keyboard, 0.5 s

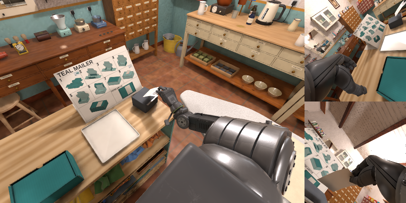R 33 518 532, -47 36 81, -30 -93 24, 0, tips 12 33 105, 19 42 105, 5 44 105, -8 35 51, -18 34 46. L -509 416 107, -2 99 13, 14 14 -98, 59, tips 13 -4 105, 18 -75 105, 3 -75 105, -11 -76 102, -23 -77 91. Base. Head -45 48. Camera 1519, 0 75 67, 100 0 0

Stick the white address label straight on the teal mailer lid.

R> a1 r1 s1 L> a1 f1 s2 x1 B -3 91 0.0
